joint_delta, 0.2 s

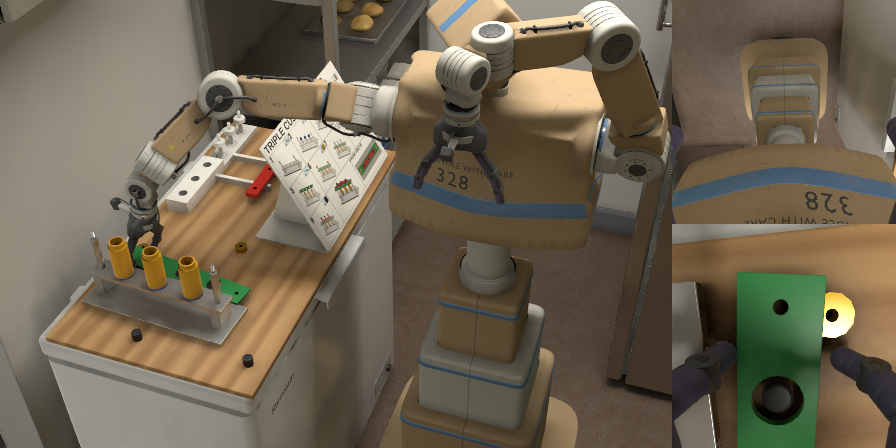R joints -52 115 -14 65 -31 24 -75, 232 -765 42, -4 -23 -97, -99 15 0, 60, tips 0 -38 146, 0 38 146. L joints 167 -13 -126 77 -28 83 -63, 284 -10 434, 0 0 -100, 0 -100 0, 126, tips 0 75 146, 0 -74 147. Torso joints 541. Base. Camera 1533 293 1390, -72 -31 -63, -36 93 -5

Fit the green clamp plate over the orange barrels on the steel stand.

R520493485512499485495500t500500499i500500500 B500500500
